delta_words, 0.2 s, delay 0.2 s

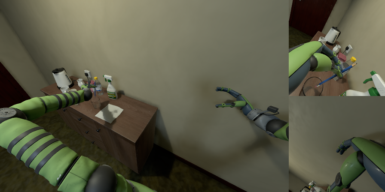R 417 377 472, -88 8 46, 44 -16 88, 118, tips 15 -28 141, 23 110 144, 6 110 144. L -447 523 803, 21 44 87, 97 4 -25, 0, tips 15 -33 146, 22 -48 143, 6 -49 144. Camera 750, 0 62 79, 100 0 0

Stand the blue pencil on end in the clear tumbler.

R right 0 tipaway 0 L left 10 down 4 away 8 tipaway 1 ccw 4 tipright 3 close 1t500495500i499503499m500501499
